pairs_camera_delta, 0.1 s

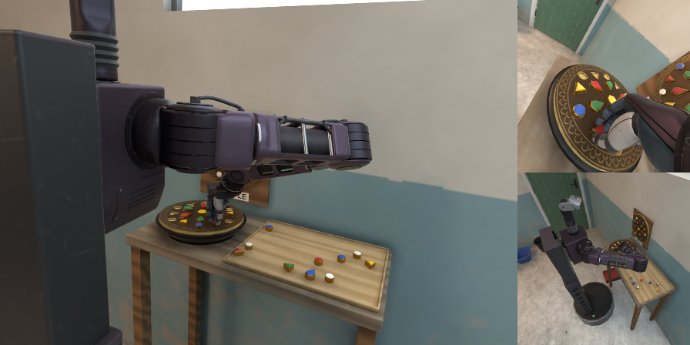R -120 135 888, -7 96 25, -58 -25 78, 10, tips 13 29 104, 20 52 106, 5 51 105, -8 35 50, -18 34 46. Base. Camera 422, 7 -97 -25

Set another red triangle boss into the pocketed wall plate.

position x=+0 y=+0 z=+0 rotation rx=+0.0 ry=+0.3 rz=+0.1 grip=-3 thumb thumb_x=+0 thumb_y=+1 thumb_z=-1 index index_x=-1 index_y=-1 index_z=-1 middle middle_x=+0 middle_y=-1 middle_z=+0 ring ring_x=+0 ring_y=+0 ring_z=+0 little little_x=+0 little_y=+0 little_z=+1 | base forward=+0 left=+0 turn_left=+0.0
